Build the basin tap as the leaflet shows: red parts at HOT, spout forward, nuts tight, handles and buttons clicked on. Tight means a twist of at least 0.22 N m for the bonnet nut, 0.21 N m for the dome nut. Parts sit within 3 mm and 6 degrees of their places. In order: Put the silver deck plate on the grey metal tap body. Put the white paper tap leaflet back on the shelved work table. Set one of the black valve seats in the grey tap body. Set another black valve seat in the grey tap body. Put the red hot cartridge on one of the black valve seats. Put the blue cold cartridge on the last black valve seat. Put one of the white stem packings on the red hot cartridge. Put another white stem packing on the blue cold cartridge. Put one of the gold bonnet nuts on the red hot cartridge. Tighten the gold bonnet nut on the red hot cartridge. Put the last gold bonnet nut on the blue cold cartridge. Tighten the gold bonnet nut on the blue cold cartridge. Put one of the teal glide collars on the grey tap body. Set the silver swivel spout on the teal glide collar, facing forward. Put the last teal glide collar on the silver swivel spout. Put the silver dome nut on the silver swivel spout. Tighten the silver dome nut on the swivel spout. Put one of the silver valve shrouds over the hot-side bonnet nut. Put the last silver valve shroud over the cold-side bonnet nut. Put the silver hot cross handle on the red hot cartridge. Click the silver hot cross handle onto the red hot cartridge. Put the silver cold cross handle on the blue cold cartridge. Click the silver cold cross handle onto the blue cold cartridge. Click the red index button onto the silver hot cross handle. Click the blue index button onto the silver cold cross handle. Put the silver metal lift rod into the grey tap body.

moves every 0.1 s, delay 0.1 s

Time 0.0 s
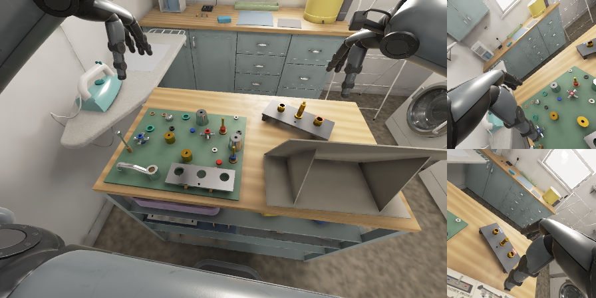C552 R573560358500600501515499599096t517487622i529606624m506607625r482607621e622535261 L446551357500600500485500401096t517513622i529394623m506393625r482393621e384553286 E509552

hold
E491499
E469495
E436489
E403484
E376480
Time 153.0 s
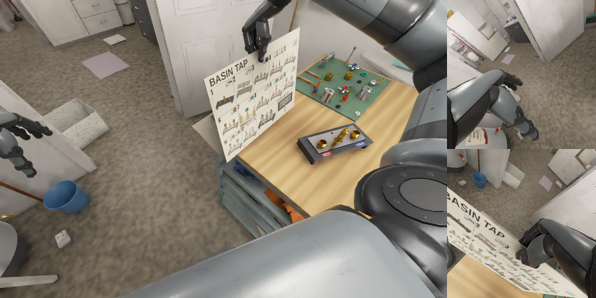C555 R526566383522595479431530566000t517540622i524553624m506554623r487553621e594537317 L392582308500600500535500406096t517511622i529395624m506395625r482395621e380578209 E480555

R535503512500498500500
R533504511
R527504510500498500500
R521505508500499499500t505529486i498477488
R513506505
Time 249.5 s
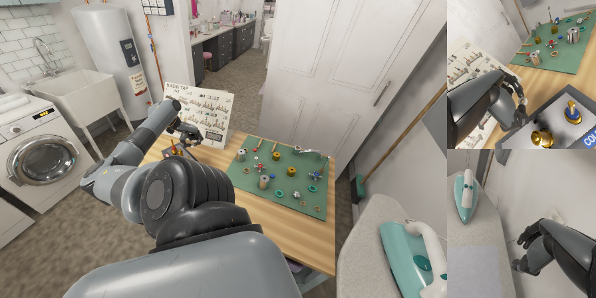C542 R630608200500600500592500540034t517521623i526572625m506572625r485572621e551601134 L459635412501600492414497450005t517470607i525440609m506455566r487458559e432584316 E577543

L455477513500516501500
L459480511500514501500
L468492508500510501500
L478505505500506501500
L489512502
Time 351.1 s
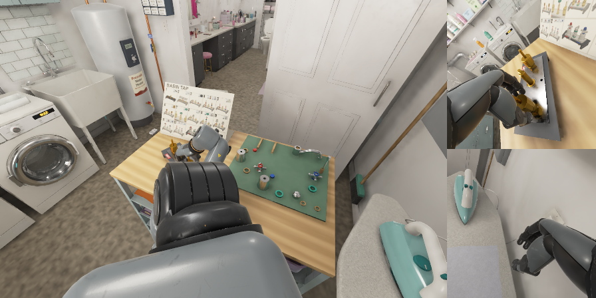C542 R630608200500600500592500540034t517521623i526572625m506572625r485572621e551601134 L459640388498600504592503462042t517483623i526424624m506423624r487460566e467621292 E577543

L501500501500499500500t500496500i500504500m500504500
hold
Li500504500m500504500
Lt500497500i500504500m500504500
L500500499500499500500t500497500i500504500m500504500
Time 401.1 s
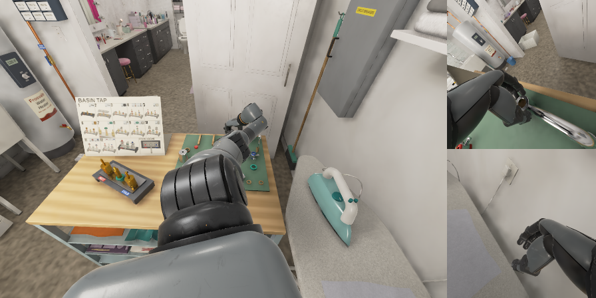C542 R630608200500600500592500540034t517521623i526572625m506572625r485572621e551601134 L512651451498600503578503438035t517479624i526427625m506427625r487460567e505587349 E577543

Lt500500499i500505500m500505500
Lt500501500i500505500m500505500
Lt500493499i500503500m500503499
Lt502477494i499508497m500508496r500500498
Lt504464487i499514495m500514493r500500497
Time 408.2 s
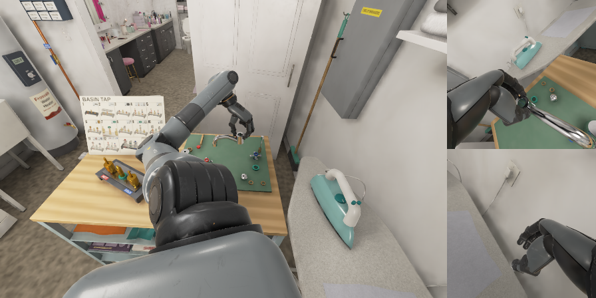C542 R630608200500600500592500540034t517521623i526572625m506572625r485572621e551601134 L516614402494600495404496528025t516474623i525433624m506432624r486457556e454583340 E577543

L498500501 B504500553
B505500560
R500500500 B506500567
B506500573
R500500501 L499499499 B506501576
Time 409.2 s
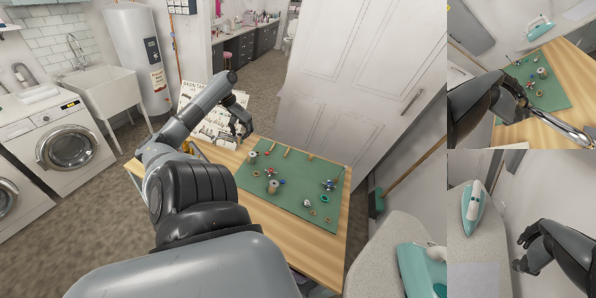C542 R630608201500600500592500540034t517521623i526572625m506572625r485572621e551601134 L515615402494600495404496528025t516474623i525433624m506432624r486457556e453583340 E577543

B506501566
B505500559
B504500550
R500500498 L501498499 B503500540
B502500531
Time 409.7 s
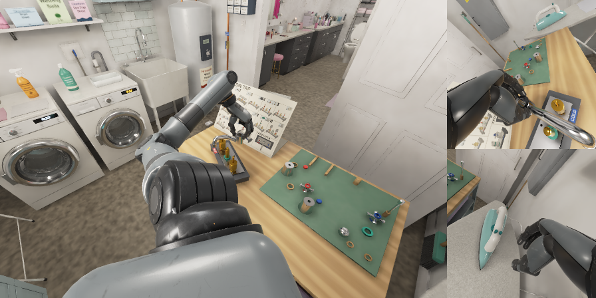C542 R630608201500600500592500540034t517521623i526572625m506572625r485572621e551601134 L515615402494600495404496528025t517474623i525433624m506432624r486457556e453583340 E577543

R500500498 B502500520
R500500498 L501499499 B501500510
R500500498 L502499499
hold
hold
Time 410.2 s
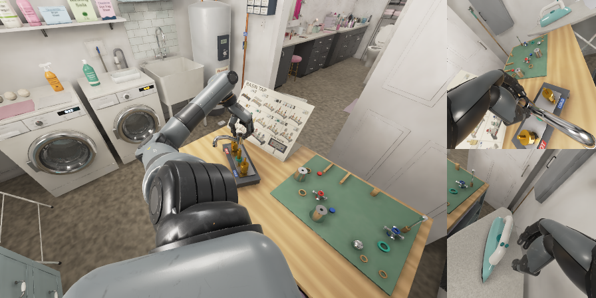C542 R630608200500600500592500540034t517521623i526572625m506572625r485572621e551601134 L516615402494600495404496528025t517474623i525433624m506432624r486457556e454583340 E577543

hold
hold
hold
E494500
E474503
E446506
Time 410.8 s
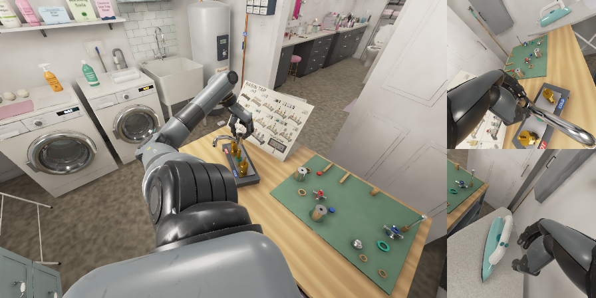C542 R630607201500600500591500540034t517521623i526572625m506572625r485572621e551601134 L515614402494600495404496527025t517474623i525433624m506432624r486457556e453583340 E576543

E422509
E418509
E437507
hold
hold
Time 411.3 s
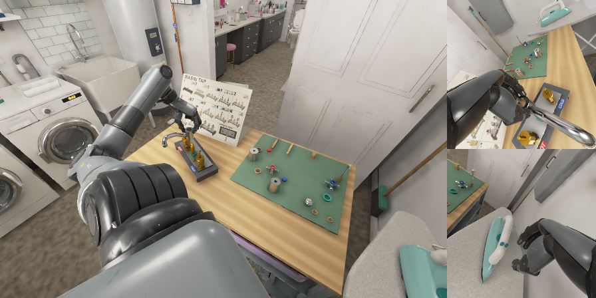C544 R633607247500600500573500569034t517521623i526572625m506572625r485572621e581600157 L456614398496600493400496493025t517474623i525433624m506432624r486457556e419582318 E557545

hold
hold
hold
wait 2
L500503500
L501508500
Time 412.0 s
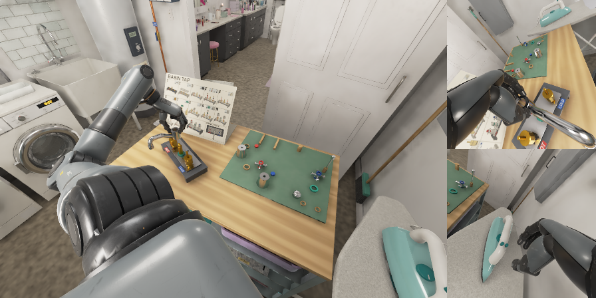C545 R632607254500600500569500573034t517521623i526572625m506572625r485572621e584600162 L447614395497600493401496488025t517474623i525433624m506432624r486457556e415582314 E554545

L501514500
L501518501500501501500
L501516501
L500510501
L500504500
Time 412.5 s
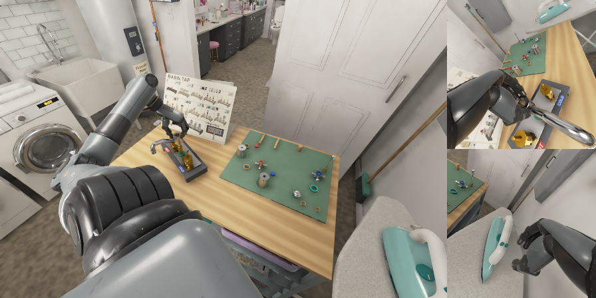C545 R632607254500600500569500573034t517521623i526572625m506572625r485572621e584600162 L448622396496600493401495489025t517474623i525433624m506432624r486457556e416584314 E554545

hold
hold
Lt504464485m500516494
L500500499
L500503500499501500500
L500506500
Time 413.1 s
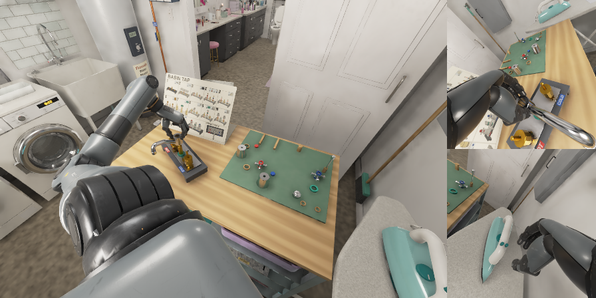C545 R632607254500600500569500573034t517521623i526572625m506572625r485572621e584600162 L448623396496600493401495489025t517474623i525433624m506432624r486457556e416585314 E554545

L500507500499501501500
L500507500499501501500
hold
L500500500
hold
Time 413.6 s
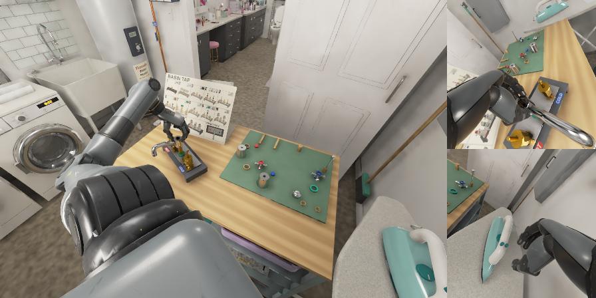C545 R632607254500600500569500573034t517521623i526572625m506572625r485572621e584600162 L448626396496600492401495491025t517474623i525433624m506432624r486457556e417585315 E554545

hold
L500501499
L500502499
L500503500
L500503500
L500503500
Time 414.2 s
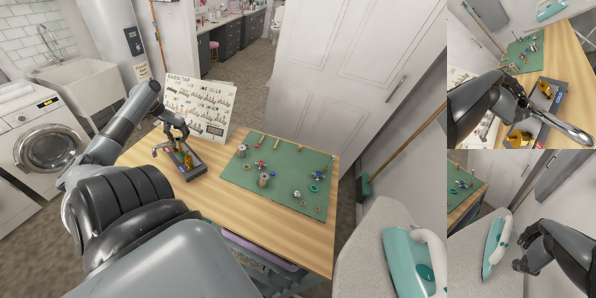C545 R632607254500600500569500573034t517521623i526572625m506572625r485572621e584600162 L447628396496600492401495491025t517474623i525433624m506432624r486457556e417586315 E554545

L500503499
hold
hold
hold
L501503500500499501500
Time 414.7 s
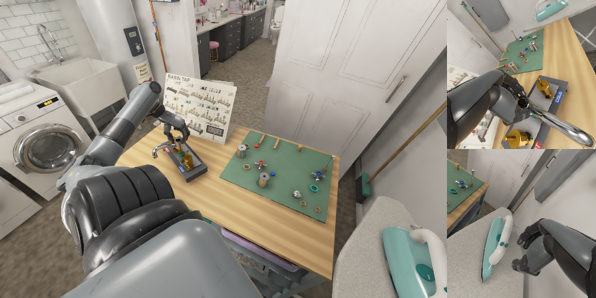C545 R632607254500600500569500573034t517521623i526572625m506572625r485572621e584600162 L447629396496600492401495491025t516474623i525433624m506432624r486457556e417586314 E554545

L501508500
L500513500
L500516500499500500500
L500515500
L500511500
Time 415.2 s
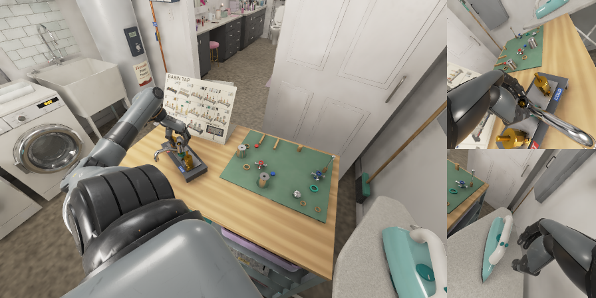C545 R632607254500600500569500573034t517521623i526572625m506572625r485572621e584600162 L447635396496600491401495490025t516474623i525433624m506432624r486457556e418588314 E554545

L500507500500500501500
L500505499
hold
L500500500
hold
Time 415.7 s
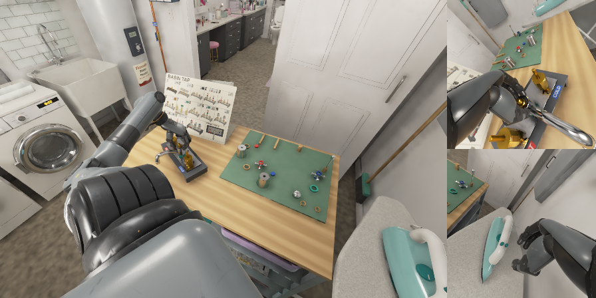C545 R632607254500600500569500573034t517521623i526572625m506572625r485572621e584600162 L447639396495599491401494490025t516474623i525433624m506432624r486457556e419589314 E554545

hold
L501499499t503472490i499513496m500512496
Lt501490498i500505499m500504499
Lt500501500i500499500m500499500
L500499500t500501500i500499500m500499500
Lt500501500i500498500m500498500
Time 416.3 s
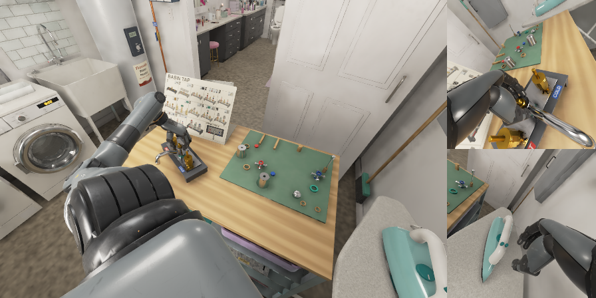C545 R632607254500600500569500573034t517521623i526572625m506572625r485572621e584600162 L447639396495599491401494490027t516476624i525432624m506432624r486457556e419589314 E554545

Lt500501500i500498500m500498500
Lt500506499i501494500m500494500r500501502
Lt500510499i501490500m500491500r500501505
Li501492500m500493500r500501505
Lt500504500i500496500r500501505
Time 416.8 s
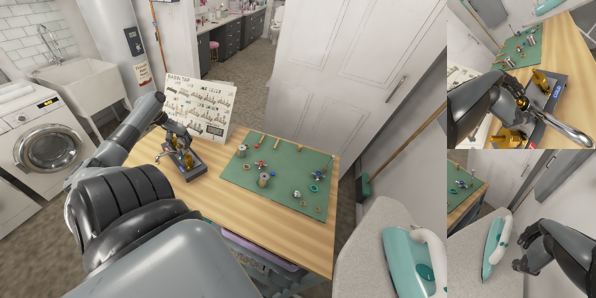C545 R632607254500600500569500573034t517521623i526572625m506572625r485572621e584600162 L447639396495599491401494490044t516484623i526424624m506423624r487458560e419589315 E554545

Lr500501505
Lt501498500r500501504
Lr500501503
L500498500t500499500r500501502
L500494500
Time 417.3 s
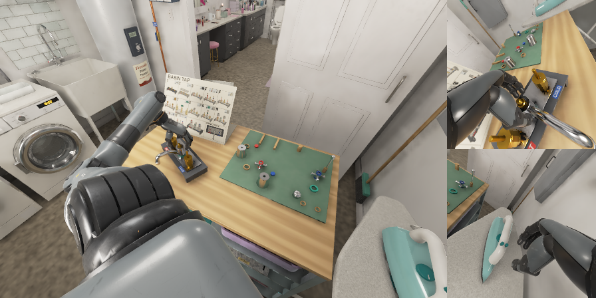C545 R632607254500600500569500573034t517521623i526572625m506572625r485572621e584600162 L447639396495599491401494490047t517485623i526422624m506422624r487459566e419589315 E554545

L500486500
L499480499
L499482499
L500486500
hold
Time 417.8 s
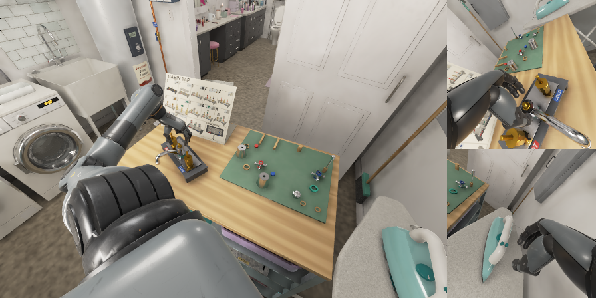C545 R632607254500600500569500573034t517521623i526572625m506572625r485572621e584600162 L447632396495599491401494489047t517485623i526422624m506422624r487460567e418587315 E554545

L500498500
L500500500
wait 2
Lt500503501i500496501m500504499
Lt500511502i501487502m500517489
Lt500521501i502480501m500530472
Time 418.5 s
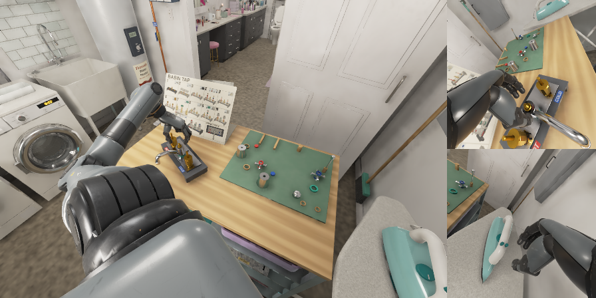C545 R632607254500600500569500573034t517521623i526572625m506572625r485572621e584600162 L447630396495599491401494490048t516487624i527420625m506424624r487460567e418587315 E554545

Lt501523498i502481499m500529457
Lt501517497i502485497m500517463
Li501492498m500504481
Lm500502493
Lm500501497
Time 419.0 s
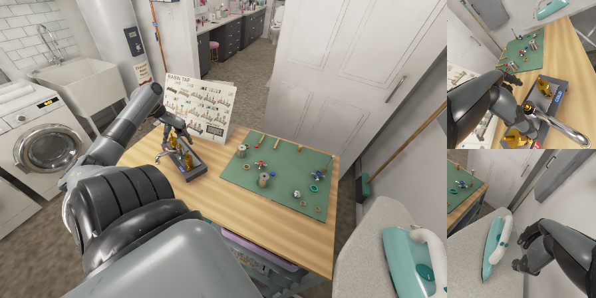C545 R632607254500600500569500573034t517521623i526572625m506572625r485572621e584600162 L447630396495599491401494490070t517512622i529395624m506455578r487460567e418587315 E554545

hold
L500499500t500498501i500503501
L502493500500499500500t500492501i499508501
L506489500500498500500t500488501i499511501
L522493500500493499500t500487501i499512500
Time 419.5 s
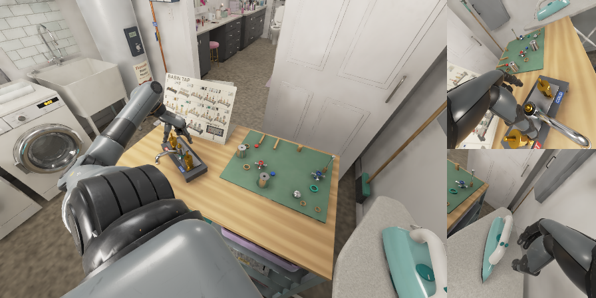C545 R632607254500600500569500573034t517521623i526572625m506572625r485572621e584600162 L448628396495599491401494489064t517509623i528400625m506456575r487460567e418586315 E554545

L539501499500488499500i499512494
L551506499499484498500i499512489e504512493
L557508499499481498500i499512485
L560509498500480498500t500500497i500506491
L561509496500480498500t500495492i500503494
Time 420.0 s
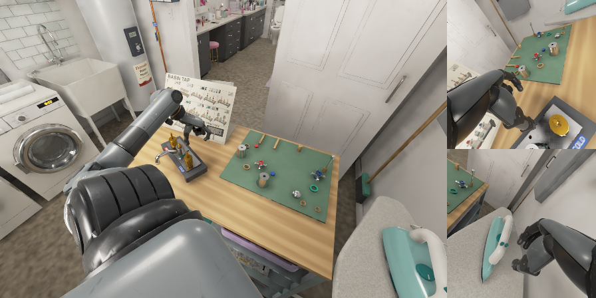C545 R632607254500600500569500573034t517521623i526572625m506572625r485572621e584600162 L472630396500599490407496463042t517497624i527421612m506456575r487460567e419591313 E554545

L560509495500480498500t500488484i500502498
L561510494500480498500t500489485
L561510493500480498500t500494496i500503499e524522500
L561509492501480498500t500493503i499510497m500500497r500500498e530525500
L561509490501480498500t500500499i500501500m500500499r500499500e534525499
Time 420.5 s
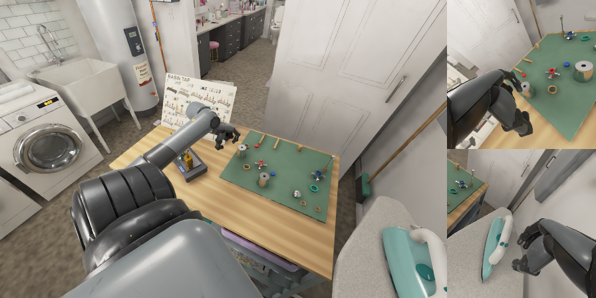C545 R632607254500600500569500573034t517521623i526572625m506572625r485572621e584600162 L505635393508599491427500431028t518485611i527425609m506456575r487460567e429600313 E554545

L561510488500480498500t500494496i500505499m500500499r500500499e539524499
L560510486499481498500t500502495i501494502m500500502r500500501
L560510484499482498500
L559510481499483499500m500500501
L558510478499483499500
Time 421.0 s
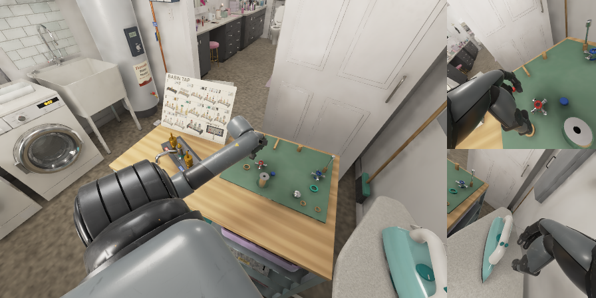C545 R632607254501600500569500573034t517521623i526572625m506572625r485572621e584600162 L538640387516599494456501410026t518483608i527425609m506456575r487460566e450612313 E554545

L556510475499483498500
L555509472499483498500
L553509469499483498500
L552509467499483498500e545502486
L551509466499483498500e541496496
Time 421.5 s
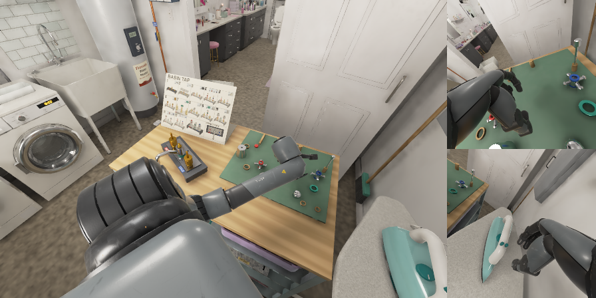C545 R632607254500600500569500573034t517521623i526572625m506572625r485572621e584600162 L568645373521598496487499401027t518484608i527424609m506456575r487460566e476618307 E554545

L549509467499483498500e536489507
L544509471499484498500e534486512
L538509476499486499500e533486509
L523511485500492499500e521490507
L510512494500497499500e507495504
